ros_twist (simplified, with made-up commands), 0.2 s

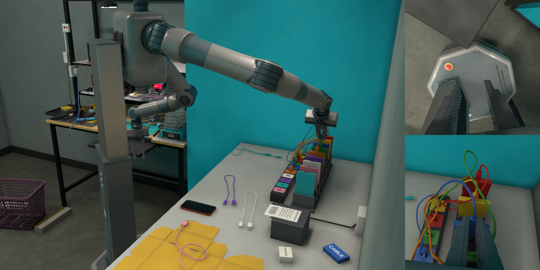R 742 -419 1016, 47 40 -78, 64 -76 0, 12. L 85 328 736, -4 -23 -97, 99 -16 0, 40. Base. Camera -392 -1644 1605, 38 86 -35, 91 -41 0

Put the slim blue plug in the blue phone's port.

right_twist: {linear: {x: 0.000, y: 0.000, z: 0.000}, angular: {x: 0.00, y: 0.00, z: 0.00}}
right_gripper: {position: 0.000}
left_twist: {linear: {x: 0.000, y: 0.000, z: 0.000}, angular: {x: 0.00, y: 0.00, z: 0.00}}
left_gripper: {position: 0.040}
cmd_vel: {linear: {x: 0.000, y: 0.000}, angular: {z: 0.00}}
